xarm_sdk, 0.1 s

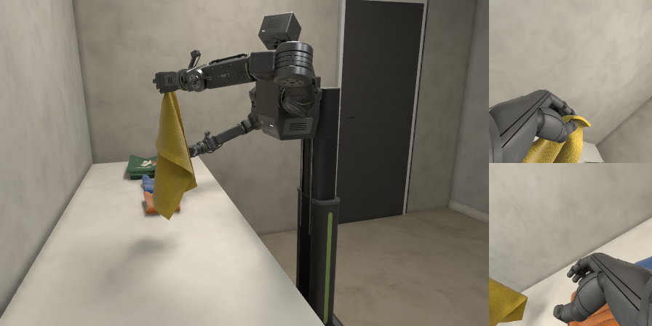R 410 -329 1021, 25 95 -21, 97 -26 0, 48, tips 12 9 104, 18 70 105, 3 69 105, -11 70 102, -23 72 92. L 517 68 1375, 1 -100 -8, -100 -1 0, 0, tips 14 -41 101, 19 -53 107, 5 -48 106, -10 -42 103, -23 -43 92. Base. Camera 589 1270 1372, -27 -93 -24, -96 28 -2
right.set_servo_cartesian([409.9, -329.2, 1020.8, -178.7, -78.2, 73.6])
right.set_gripper_position(505)
right.move_thumb(12.2, 9.0, 104.5)
right.move_index(17.9, 69.6, 105.1)
right.move_middle(3.0, 69.3, 105.3)
right.move_ring(-10.5, 69.6, 102.5)
right.move_little(-23.1, 71.7, 91.8)
left.set_servo_cartesian([516.6, 67.9, 1374.8, -179.8, -85.2, -89.7])
left.set_gripper_position(0)
left.move_thumb(13.8, -41.3, 101.2)
left.move_index(18.9, -53.2, 107.1)
left.move_middle(5.3, -48.1, 105.6)
left.move_ring(-10.3, -42.2, 102.5)
left.move_little(-23.2, -43.1, 92.0)
base.move(0.0, 0.0, 0.0)

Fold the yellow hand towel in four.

right.set_servo_cartesian([409.9, -329.3, 1020.7, -179.0, -78.1, 73.9])
right.set_gripper_position(509)
right.move_thumb(12.4, 9.5, 104.5)
right.move_index(17.1, 69.6, 105.1)
right.move_middle(3.1, 68.6, 105.3)
right.move_ring(-10.5, 69.0, 102.5)
right.move_little(-23.0, 71.7, 91.8)
left.set_servo_cartesian([517.6, 67.5, 1375.3, -193.2, -85.0, -76.8])
left.move_thumb(18.6, -70.0, 80.7)
left.move_index(16.1, -24.7, 93.7)
left.move_middle(4.2, -36.2, 99.1)
left.move_ring(-10.1, -42.1, 102.1)
left.move_little(-23.1, -43.8, 92.0)
